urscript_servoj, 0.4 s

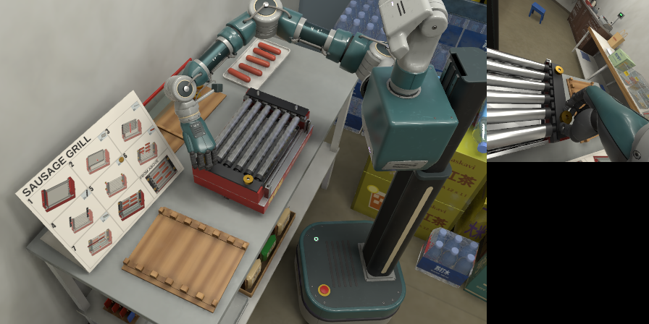R joints 102 29 -113 77 -38 68 96, 542 -22 130, 1 0 -100, -45 89 0, 21, tips 14 30 124, 21 66 126, 3 65 124, -12 60 122, -27 63 110. Torso joints 624. Base. Camera 479 815 1196, -3 -61 -79, -100 4 1
servoj([1.7821, 0.4996, -1.9725, 1.3497, -0.6619, 1.1839, 1.6689])
rq_move(200)
set_thumb([0.014, 0.030, 0.124])
set_index([0.021, 0.066, 0.126])
set_middle([0.003, 0.065, 0.124])
set_ring([-0.012, 0.060, 0.122])
set_little([-0.027, 0.063, 0.110])
set_torso([0.624])
set_base([0.000, 0.000, 0.0000])

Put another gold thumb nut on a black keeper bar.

servoj([1.7141, 0.2130, -1.9301, 0.9942, -0.7671, 1.7756, 0.9187])
rq_move(179)
set_thumb([0.014, 0.025, 0.125])
set_index([0.021, 0.071, 0.125])
set_middle([0.003, 0.070, 0.124])
set_ring([-0.012, 0.066, 0.122])
set_little([-0.027, 0.069, 0.110])
set_base([0.000, 0.000, 0.0001])
